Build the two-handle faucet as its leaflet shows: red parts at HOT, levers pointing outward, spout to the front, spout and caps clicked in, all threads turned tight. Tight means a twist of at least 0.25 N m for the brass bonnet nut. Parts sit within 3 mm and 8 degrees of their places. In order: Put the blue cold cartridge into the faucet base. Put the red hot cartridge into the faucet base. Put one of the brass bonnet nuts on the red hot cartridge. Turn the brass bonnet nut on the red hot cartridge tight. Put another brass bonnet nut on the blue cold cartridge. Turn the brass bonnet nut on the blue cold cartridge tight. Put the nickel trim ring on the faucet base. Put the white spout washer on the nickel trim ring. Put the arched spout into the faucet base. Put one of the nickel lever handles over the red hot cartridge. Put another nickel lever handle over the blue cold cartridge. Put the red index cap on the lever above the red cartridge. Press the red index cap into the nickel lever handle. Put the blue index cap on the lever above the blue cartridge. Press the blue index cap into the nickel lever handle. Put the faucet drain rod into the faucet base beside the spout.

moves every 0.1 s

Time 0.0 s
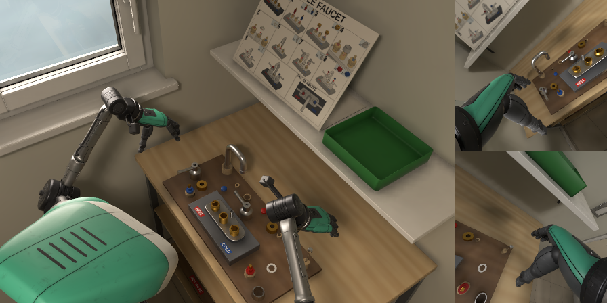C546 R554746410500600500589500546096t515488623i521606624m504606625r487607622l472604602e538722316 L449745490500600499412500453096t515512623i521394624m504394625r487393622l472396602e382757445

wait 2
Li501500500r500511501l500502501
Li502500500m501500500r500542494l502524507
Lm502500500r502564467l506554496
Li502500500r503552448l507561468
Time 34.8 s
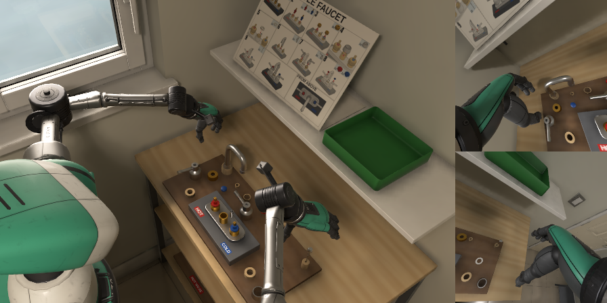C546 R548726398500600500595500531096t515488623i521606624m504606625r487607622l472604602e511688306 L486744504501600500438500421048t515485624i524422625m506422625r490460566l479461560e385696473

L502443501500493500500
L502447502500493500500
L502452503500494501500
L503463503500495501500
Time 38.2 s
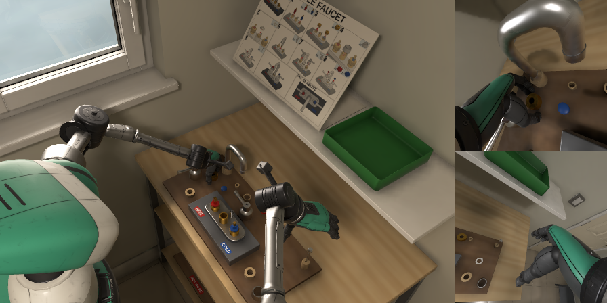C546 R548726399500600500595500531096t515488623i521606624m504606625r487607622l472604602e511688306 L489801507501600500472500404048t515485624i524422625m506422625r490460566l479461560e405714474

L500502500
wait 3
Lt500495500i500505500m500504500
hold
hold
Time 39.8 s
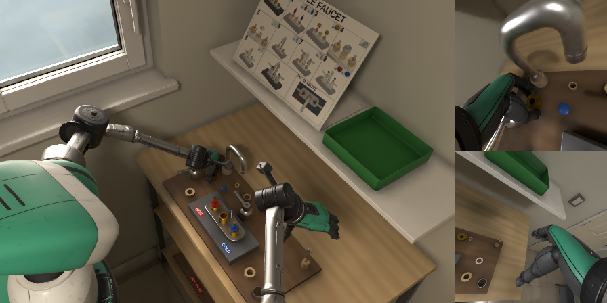C546 R548726398500600501595500531096t515488623i521606624m504606625r487607622l472604602e511688306 L489801507501600500472500404033t515479625i524431626m506430625r490460566l479461560e405714474

Lt501485497i499507498m500508498r500500497l500500497
Lt501484497i499508498l501500497
Lt501484496i499508498m500507498r500500497
L500501500i499508498r500500497l501499497
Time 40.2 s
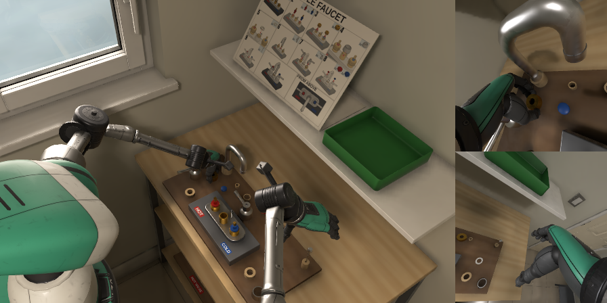C546 R548726398500600501595500531096t515488623i521606624m504606625r487607622l472604602e511688306 L489801507501600500472500404030t515477624i524432625m506432625r491460562l479461557e405714474

L500497500
L500490500500499500500r499500497
L500480498500496500500r499500497l500500498
L500471493500491500500
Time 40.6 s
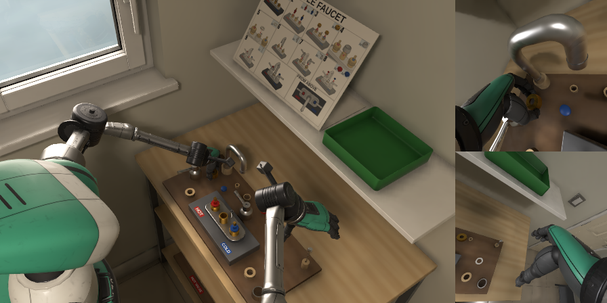C546 R548726399500600500595500531096t515488623i521606624m504606625r487607622l472604602e511688306 L489796507501600500476500403030t515477624i524432625m507432625r490460559l479460553e404713474

L501466485500485500500t502485497m499508497r500499498l500500498
L503465477500479500500
L503468470500474500500e516498500
L503472465500472501500m500507498r500499499l500499499
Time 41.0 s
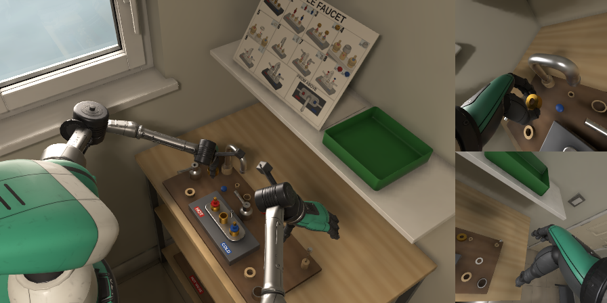C546 R548726398500600500595500531096t515488623i521606624m504606625r487607622l472604602e511688306 L490782497502600500507500400030t515477624i524432625m506432625r490459557l479460552e407711475

L504476462500471501500
L504481459499471501500
L504484458499472501500r500499499l500499499
L504486457500473501500
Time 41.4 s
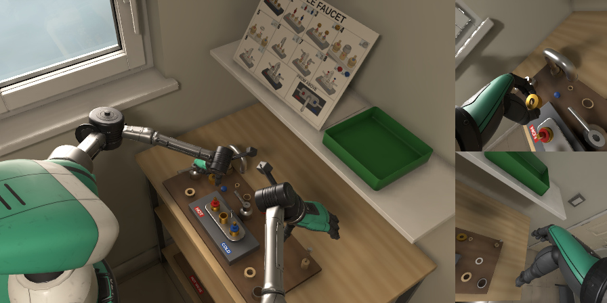C546 R548726399500600500595500531096t515488623i521606624m504606625r487607622l472604602e511688306 L491775480501600501545500411030t515477624i524432625m506432625r490458556l478459551e418714473

L504490459500477501500e531501492
L503494463499482500500e527487495
L502500472499487500500e521485497
L500507482500492501500e515495496
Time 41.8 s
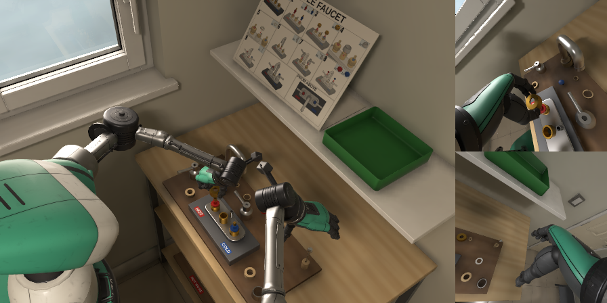C546 R548726398500600500595500531096t515488623i521606624m504606625r487607622l472604602e511687306 L492773467501600501565500424030t515477624i524432625m506432625r490458556l478458551e428712471

L500512491500496501500
L500512497
L500509499
L500504500499500500500
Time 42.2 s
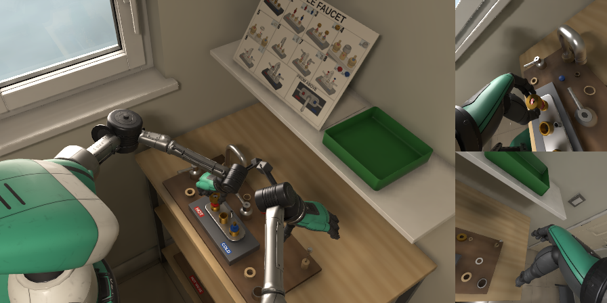C546 R548726399500600500595500531096t515488623i521606624m504606625r487607622l472604602e511688306 L492778465501600501566500425030t515477624i524432625m506432625r490458556l478458551e430713469

L500500500
hold
hold
Lt500485496r499499500
hold
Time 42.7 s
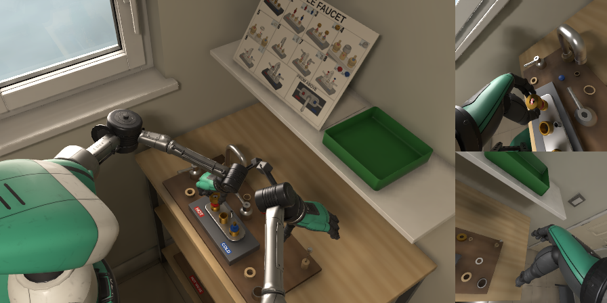C546 R548726398500600500595500531096t515488623i521606624m504606625r487607622l472604602e511688306 L492778465501600500566500425030t515477624i524432625m506432625r490457556l478458551e430714470

hold
L500501500
L499503499
L499505499500500501500
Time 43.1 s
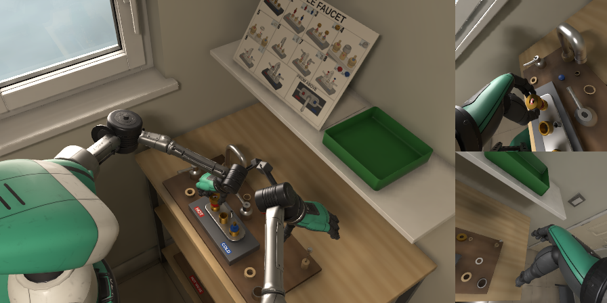C546 R548726398500600500595500531096t515488623i521606624m504606625r487607622l472604602e511688306 L492779465501600500566500425030t514477624i524432625m506432625r490457556l478458551e430714469

L499505499
L500505500
L500505500
L500505500
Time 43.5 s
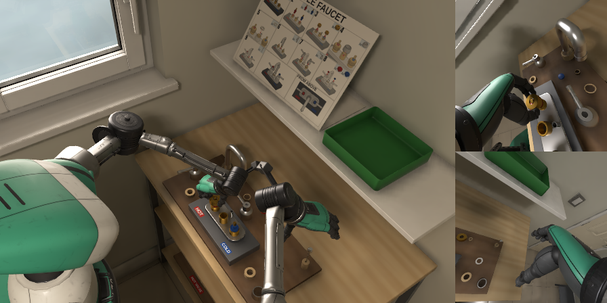C546 R548726398500600500595500531096t515488623i521606624m504606625r487607622l472604602e511688306 L492781465500600500566500425030t514477624i524432625m506432625r490457556l478458551e431715469

L500505499
L500506499
L500506500
L500505500
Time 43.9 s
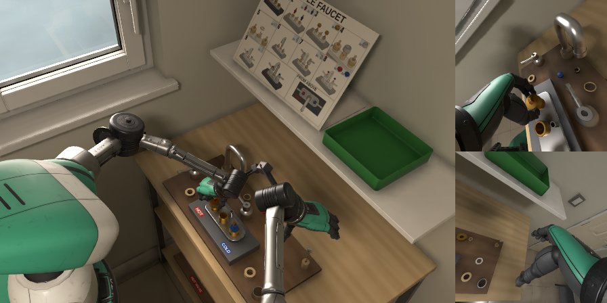C546 R548726398500600500595500531096t515488623i521606624m504606625r487607622l472604602e511688306 L492784465500600500566500425030t514477624i524432625m506432625r490457556l478458551e431716469

L499503500
L499502500
L499502500
L500502500
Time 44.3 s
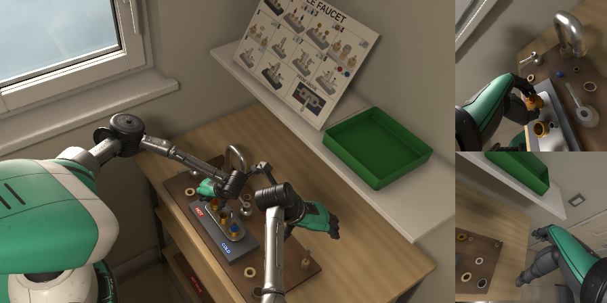C546 R548726399500600500595500531096t515488623i521606624m504606625r487607622l472604602e511688306 L492785465500600500566500425030t515477624i524431625m506432625r490457556l478458551e431716468

hold
L500499500
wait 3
Lt502485497i498509498m500508497
hold
hold
L499500499499514500500t502482496m500508497
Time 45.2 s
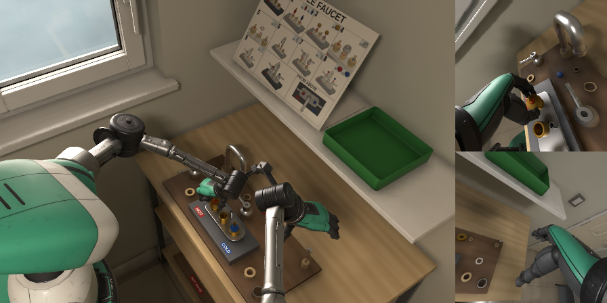C546 R548726399500600500595500531096t515488623i521606624m504606625r487607622l472604602e511688306 L492785465500600500566500425030t515477624i524432625m506432625r490457556l478458551e431716468

L500500500499536500500i499510498
L500500500500552500500
L500500500500556499500
L500500501500556499500e458483512
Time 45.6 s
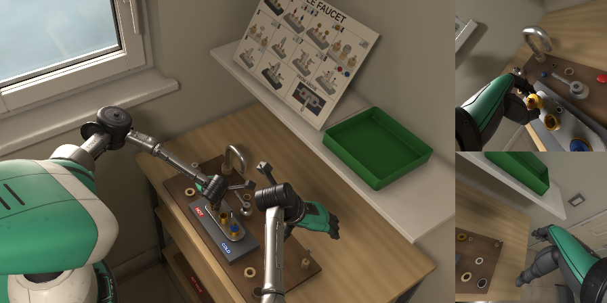C546 R548726398500600501595500531096t515488623i521606624m504606625r487607622l472604602e511688306 L492785466500600500510500400030t516477624i524432626m506432625r490457556l478458551e420712473

L500500500500557499500
L501500500500557500500
L501500500500557500500
L500500499500554499500
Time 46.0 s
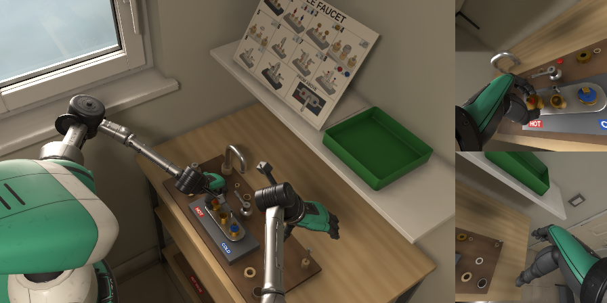C546 R548726399500600501595500531096t515488623i521606624m504606625r487607622l472604602e511688306 L493785466499600501434500424030t515477624i524432626m506432625r490457556l478458551e402706476

L500500499499551499500
L500501499499546499500
L500500499499539499500
L500500499499534499500
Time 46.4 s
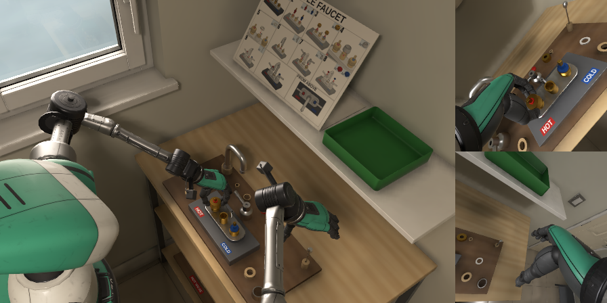C546 R548726399500600500595500531096t515488623i521606624m504606625r487607622l472604602e511688306 L493785466500600501402500481030t515477624i524432626m506432625r490457556l478458551e392702475

L501500499500532500500
L501500500500531500500
L501500500500531500500
L500501500500531500500
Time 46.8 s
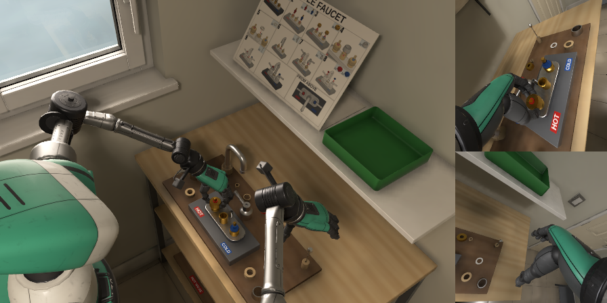C546 R548726398500600500595500531096t515488623i521606624m504606625r487607622l472604602e511688306 L493785466500600500403500525030t515477624i524432626m506432625r490457556l478458551e393703475

L500501500500533500500
L500501499500540500500e524505502
L500501499500547500500
L500501499500553500500
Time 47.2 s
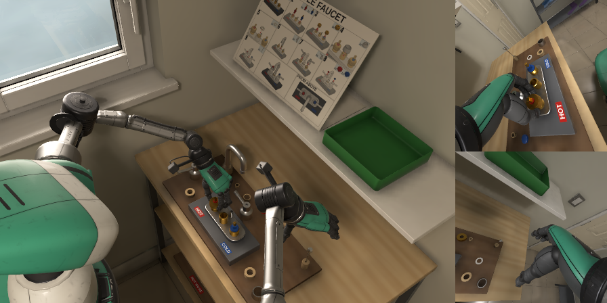C546 R548726398500600500595500531096t515488623i521606624m504606625r487607622l472604602e511688306 L493785465501600500431500573030t516477624i524432626m506432625r490457556l478458551e402705476

L500501498500556500500
L500501498500557501500e550510492
L500501498500557501500
L499501499501557501500t500482495
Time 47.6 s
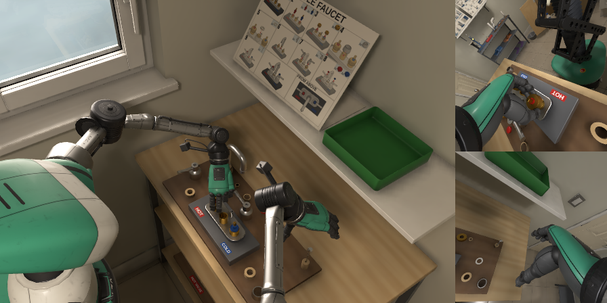C546 R548726399500600500595500531096t515488623i521606624m504606625r487607622l472604602e511687306 L493785465502600499504501600030t516477624i524432626m506433625r490457556l478458551e421709473

L499501499501556501500e545504485
L499500499501539501500
L500500499501518501500
hold
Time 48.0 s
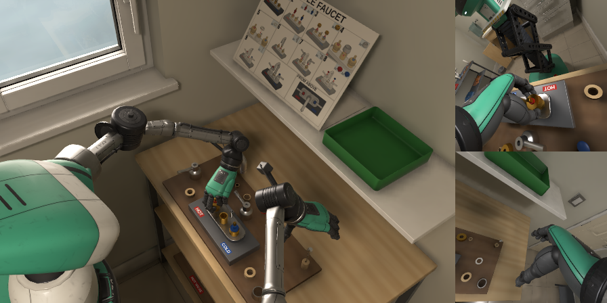C546 R548726399500600500595500531096t515488623i521606624m504606625r487607622l472604602e511688306 L493785465501600498555501583030t516478624i524432626m506433625r490457556l478458551e433710469

hold
Lt498482496
hold
hold
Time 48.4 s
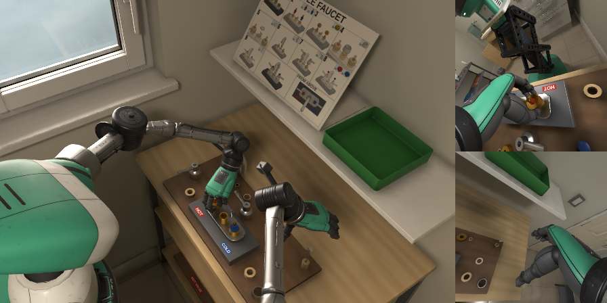C546 R548726399500600500595500531096t515488623i521606624m504606625r487607622l472604602e511688306 L493785465501600499556501583030t516478624i524432626m506433625r490457556l478458551e434710469

hold
L501499501502498501500t499489498i499505499m500504499
L501498501502496501500t500498500i500501500m500501500
L501499501502494501500t501501500i500499500m500499500
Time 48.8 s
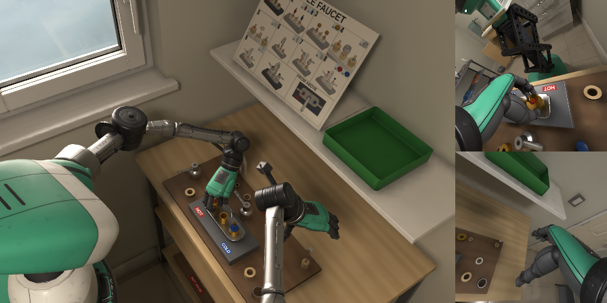C546 R548726398500600500595500531096t515488623i521606624m504606625r487607622l472604602e511688306 L493785465500600500553500585032t515478624i524431626m506432625r490457556l478458551e433710469

L501499501501490500500t501502500i500499500
L500500501501471500500t500502500i500498500m500499500
L499500502500452500500t500503500i499498500m500498500
L498500502500441499500t500504500i499494499m500494500r500501502l500501502e451492515
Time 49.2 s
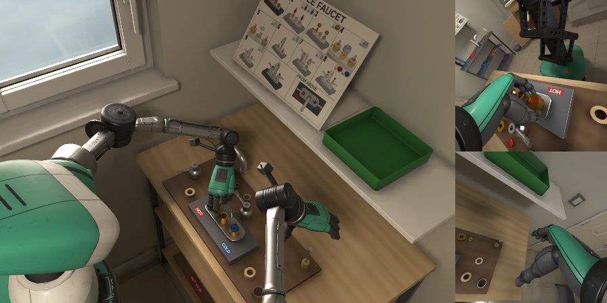C546 R549726398500600501595500531096t515488623i521606624m504606625r487607622l472604602e511688306 L493785465499600501518499598036t516481624i524429626m506430625r490457556l478458551e426710472

L498500502500438499500t500502500i499495499r500502504l500501503
L498499501499438499500r500502507l501503504
L498499500499440499500t499499500i500499500r500500504l501501505
L499498499499448498500i500501500r500500502
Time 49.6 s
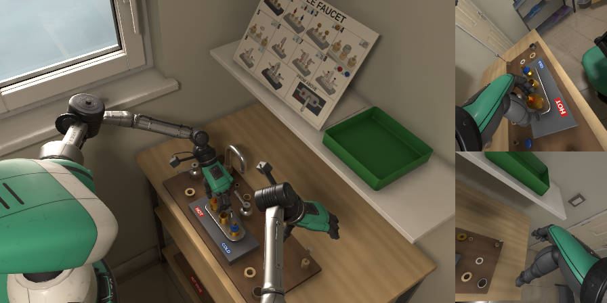C546 R548726398500600500595500531096t515488623i521606624m504606625r487607622l472604602e511687306 L493785466499600500430499571043t515482624i524424625m506425625r490459562l478461556e404706476

L499500499499456499500r500500502l500500503
L499500499500460499500
L499499499500464499500r500500502l500500502
L500498498500467499500r500500502
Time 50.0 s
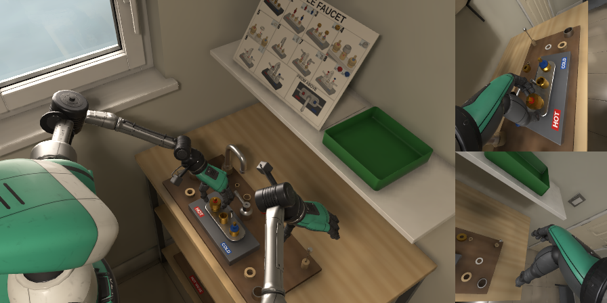C546 R548726399500600500595500531096t515488623i521606624m504606625r487607622l472604602e511687306 L492785466500600500403500524042t515482624i523425625m506425625r490459564l478461559e394702475

L500499498499469499500l501500501
L499500499499469500500r500501501
L499500499500467500500r500501501
L500500499500464500500
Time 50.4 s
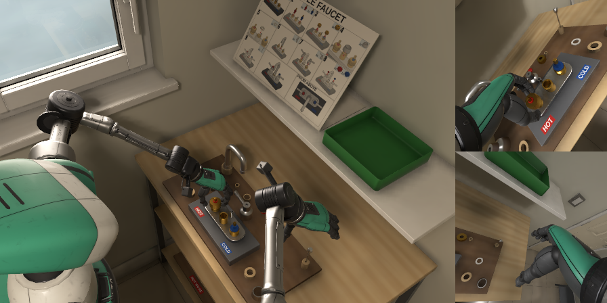C546 R548726398500600500595500531096t515488623i521606624m504606625r487607622l472604602e511687306 L492785465500600499402500478042t515482624i523425625m506425625r490460566l479461559e391702475

L501499500500463499500
L501500500501457500500
L501500500501447501500e534510503
L501500500500440500500
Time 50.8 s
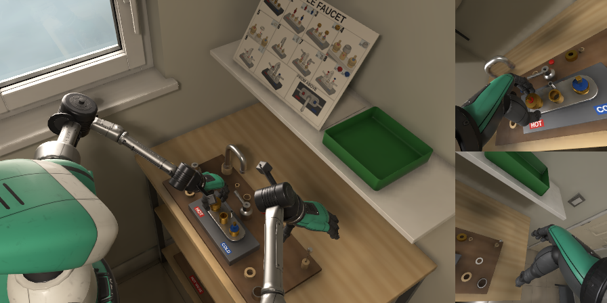C546 R548726398500600500595500531096t515488623i521606624m504606625r487607622l472604602e511687306 L492785465502600499437501422042t515482624i523425625m506425625r490460566l479461559e399705475

L501499501501438500500
L500500500500438501500
L500500499500439502500e554515489
L500500499500439502500
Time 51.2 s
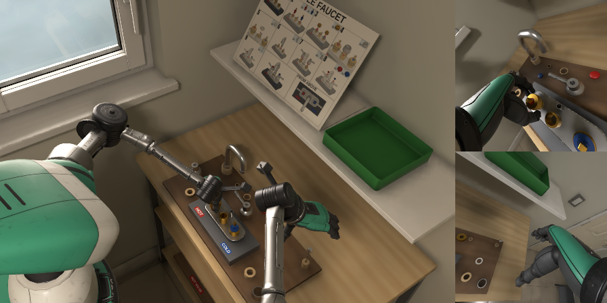C546 R548726399500600500595500531096t515488623i521606624m504606625r487607622l472604602e511688306 L493785466503600501519500402042t515482624i523425625m506425625r490460566l479461559e419711473

L501499498500439501500
L500500498499453502500
L499500498499477502500
L499499499500494501500
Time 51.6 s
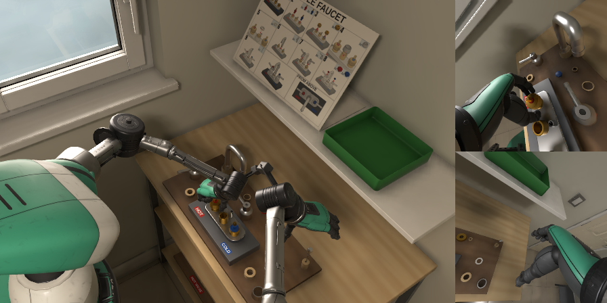C546 R549726399500600500595500531096t515488623i521606624m504606625r487607622l472604602e511688306 L493785465501600501566500425042t515482624i523425625m506425625r490460566l479461559e431716469

hold
Lt500499500
Lt500495500i500505500m500505500
hold
